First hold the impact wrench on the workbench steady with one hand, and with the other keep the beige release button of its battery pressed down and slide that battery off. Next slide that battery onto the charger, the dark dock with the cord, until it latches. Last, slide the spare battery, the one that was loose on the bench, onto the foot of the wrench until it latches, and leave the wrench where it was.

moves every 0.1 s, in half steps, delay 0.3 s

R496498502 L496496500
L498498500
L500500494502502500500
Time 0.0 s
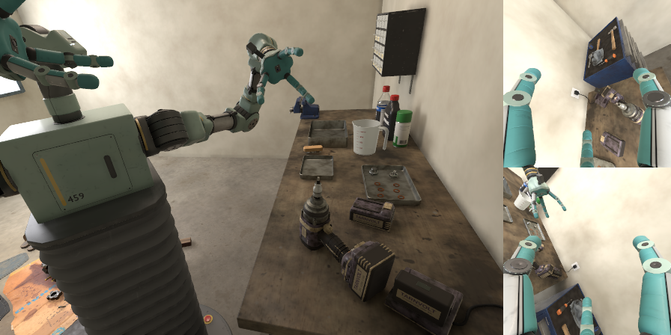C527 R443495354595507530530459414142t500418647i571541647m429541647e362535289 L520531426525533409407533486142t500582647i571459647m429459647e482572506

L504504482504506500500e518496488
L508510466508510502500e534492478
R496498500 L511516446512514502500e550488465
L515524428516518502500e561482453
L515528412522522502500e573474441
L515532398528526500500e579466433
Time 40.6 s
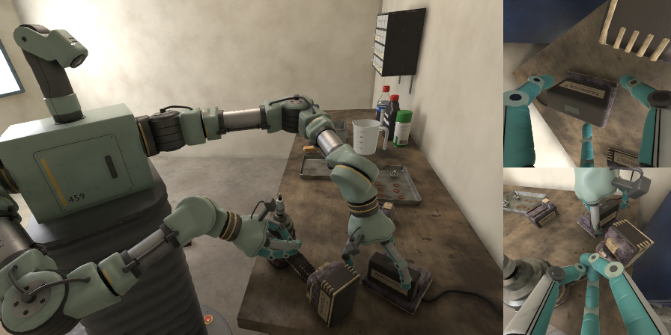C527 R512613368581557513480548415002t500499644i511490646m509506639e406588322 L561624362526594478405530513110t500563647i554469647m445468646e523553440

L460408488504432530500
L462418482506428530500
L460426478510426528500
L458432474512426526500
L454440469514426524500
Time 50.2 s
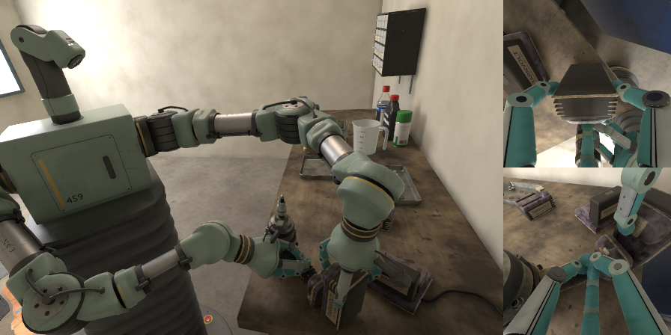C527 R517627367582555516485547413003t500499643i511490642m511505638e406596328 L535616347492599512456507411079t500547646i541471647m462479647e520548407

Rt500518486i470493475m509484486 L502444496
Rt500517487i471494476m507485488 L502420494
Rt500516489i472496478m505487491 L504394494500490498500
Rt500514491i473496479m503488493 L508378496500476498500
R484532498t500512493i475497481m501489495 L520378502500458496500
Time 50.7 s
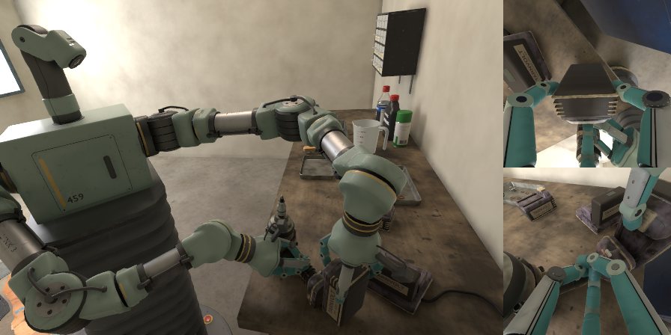C527 R518627368582555516485547413006t500503640i509487640m514504634e406596329 L535612347492599512456507411079t500547646i541470647m462479647e520547407

R484514498i475496482 L534394512500442494500
R480486498t500512492 L546420523502432494500i465522488
R478452498 L554444531502426492500
R474404500t500509494i478497485m499490497 L556460537500424494500
R452388495t500504497i483500491m494493502 L554472539500424492500
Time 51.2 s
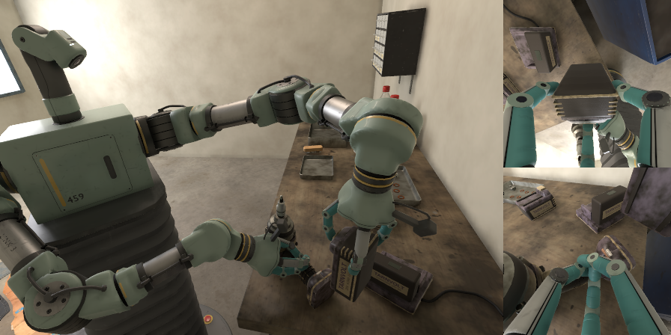C527 R517627368581557516483547413007t500505640i509487641m514505633e406596328 L539591347492599510476508403079t500547646i541470647m462480647e518536407

R426394489t500499500i489504496m489496506 L552482541500424492500
R406408485t500494503i495507501m483499510 L552490539500424492500
R390424479t500493503i498508502m481500511 L552496539498424494500
R382438479t500494503i497508502 L554502539498424494500
R376450477m483501510 L554504541498424494500
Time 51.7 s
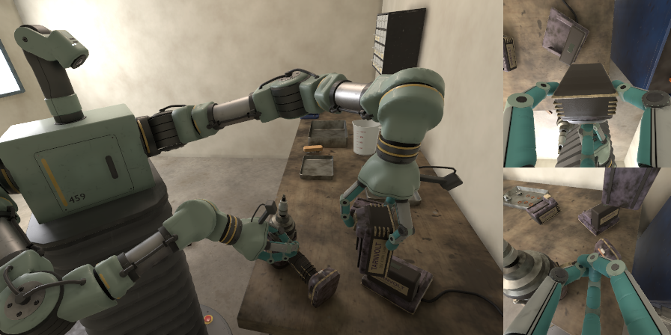C527 R509612367579559516482547414006t500504642i509488641m513506634e405587320 L551586353492599506527508404079t500547646i541470646m461480647e518533410

R372458479t500497502i494507500 L556504543498424494500
R370462479t500498501m485501509 L558502543498424494500
R370464477i494506500 L560502543498424496500
R372464477 L561506545498428496500
R376468477m485500508 L558512543498436496500
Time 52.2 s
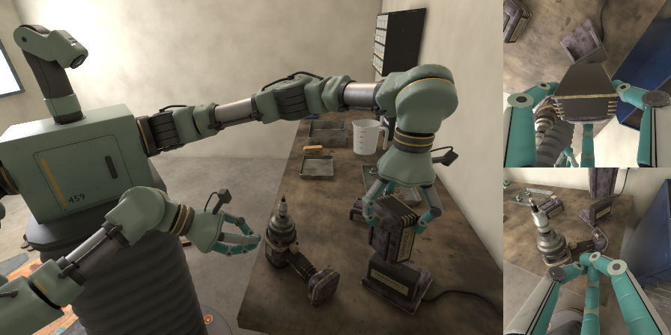C527 R487601362580559516482547414002t500500644i512490643m510505637e393581306 L563587361494600501571505430079t500547646i541470646m461480647e520536414

R390472481 L548520537498450496500
R406476485 L532530528498466498500
R434482491 L514528516498480498500
R460488494 L502518508
Li464522488m534520486
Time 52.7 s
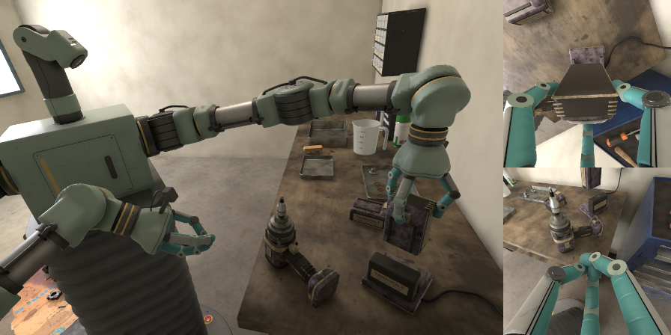C527 R464595358580558516482547414002t500499644i512490644m509506638e377577295 L575590369496600497594503467079t500547646i541470646m461480647e520539413

hold
Ri493506500
hold
hold
hold
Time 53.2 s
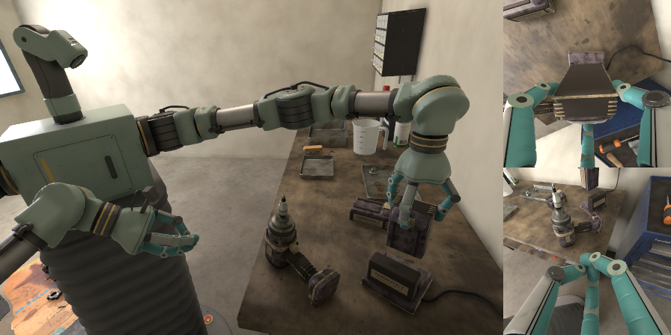C527 R458593356579559516482547414002t500499644i512490644m509506638e371575292 L577594370497600496596502472079t500547646i540470646m461480647e521542413

hold
hold
hold
L492504500500502502500
L492518498498504502500
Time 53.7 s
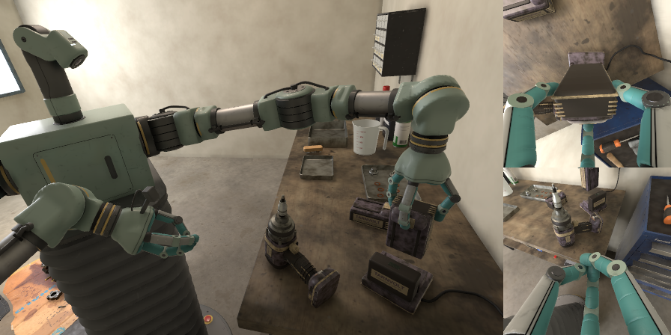C527 R458593356579559516482547414002t500499644i511490644m509506638e371575292 L577594370497600496596502472079t500547646i540470646m461480647e521542414

L490534498496504504500
L490546498496506502500
L490550500496504502500
L490550500
L492542500
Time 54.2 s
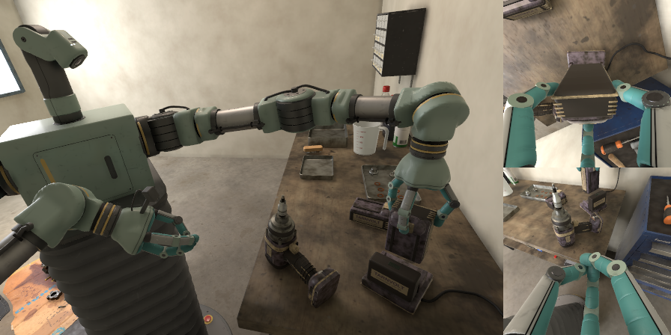C527 R458593356579559516482547414002t500499644i511490644m509506638e371575292 L577598369495600495596503471079t500547646i540470646m461480647e521543413

L492534500
Ri493505499 L492520502
hold
hold
hold
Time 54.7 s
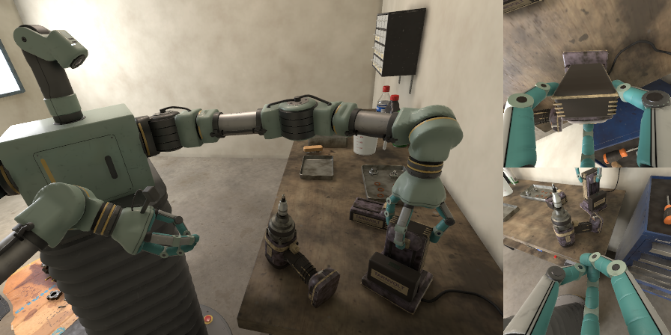C527 R458593356579559516482547414002t500499644i511490644m509506638e371575292 L576608369494600494595504469079t500547646i540470646m461480647e522549414

hold
hold
Ri492505499 L490498498
L488504496498502502500
L488510496
